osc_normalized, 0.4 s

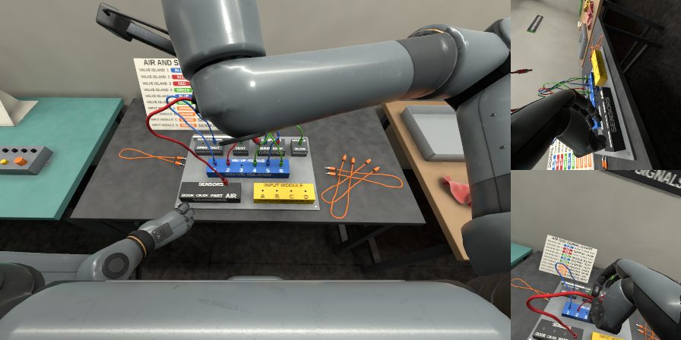R 430 94 466, 8 34 -94, 98 -20 1, 0, tips 18 35 108, 24 52 109, 6 45 63, -14 43 56. L 318 228 139, 60 24 -76, -43 90 -5, 24, tips 17 -26 124, 25 -67 125, 6 -67 125, -14 -68 121. Base. Head 0 57. Camera 121 0 714, 54 0 -84, 0 -100 0

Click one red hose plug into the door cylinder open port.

[-0.124, 0.292, -0.186, -0.006, 0.002, 0.098, 1.00, 0.000, 0.000, 0.000, 0.000, 0.000, 0.000, 0.000, 0.000, 0.000, 0.000, 0.000, 0.000, -0.050, -0.047, -0.030, 0.018, -0.058, -0.064, 0.50, 0.000, 0.000, 0.000, 0.000, 0.000, 0.000, 0.000, 0.000, 0.000, 0.000, 0.000, 0.000, 0.000, 0.000, 0.000, 0.000, 0.000]
